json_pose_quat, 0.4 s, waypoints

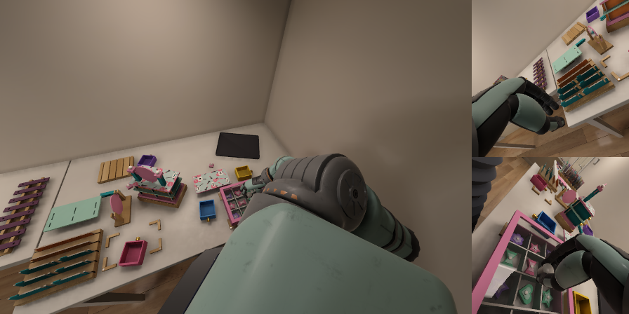R 150 -373 68, 3 2 -100, 87 50 4, 11, tips 13 27 105, 18 50 105, 4 51 105. L 422 239 195, 0 0 -100, -93 38 0, 14, tips 13 -26 105, 17 -52 106, 3 -52 106. Base. Head -59 46. Camera 64 -69 637, 31 -59 -75, -85 -52 5
{"right": {"position": [0.150, -0.373, 0.068], "rotation": [0.009, 0.501, 0.865, 0.016], "gripper": 0.011, "thumb": [0.013, 0.027, 0.105], "index": [0.018, 0.050, 0.105], "middle": [0.004, 0.051, 0.105]}, "left": {"position": [0.422, 0.239, 0.195], "rotation": [0.002, -0.558, 0.830, -0.001], "gripper": 0.014, "thumb": [0.013, -0.026, 0.105], "index": [0.017, -0.052, 0.106], "middle": [0.003, -0.052, 0.106]}, "base": [0.000, 0.000, 0.000], "head": [-1.024, 0.810]}

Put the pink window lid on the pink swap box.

{"right": {"position": [0.152, -0.374, 0.068], "gripper": 0.000, "thumb": [0.014, 0.039, 0.101], "index": [0.017, 0.043, 0.102], "middle": [0.004, 0.045, 0.103]}, "left": {"position": [0.422, 0.239, 0.196], "index": [0.017, -0.053, 0.106]}, "head": [-1.023, 0.810]}
